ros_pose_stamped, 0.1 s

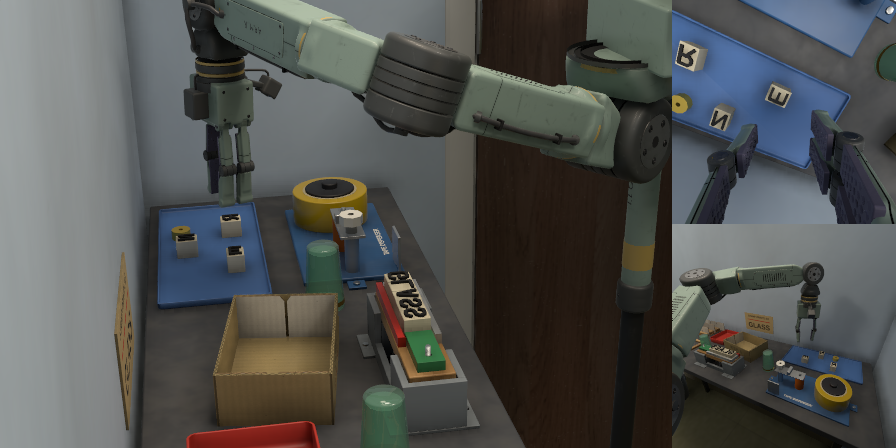R 702 -178 132, 4 2 -100, -31 95 1, 46. Base. Camera 881 1225 649, -21 -90 -38, -97 24 -4
pose: {position: {x: 0.7020, y: -0.1777, z: 0.1318}, orientation: {x: -0.158, y: 0.987, z: 0.007, w: 0.020}}
gripper: {position: 0.0465}
base: {forward: 0.0000, left: 0.0000, turn_left: 0.000}

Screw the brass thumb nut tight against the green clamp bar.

pose: {position: {x: 0.7248, y: -0.2403, z: 0.1298}, orientation: {x: -0.071, y: 0.997, z: 0.003, w: 0.034}}
base: {forward: -0.0001, left: 0.0003, turn_left: 0.000}
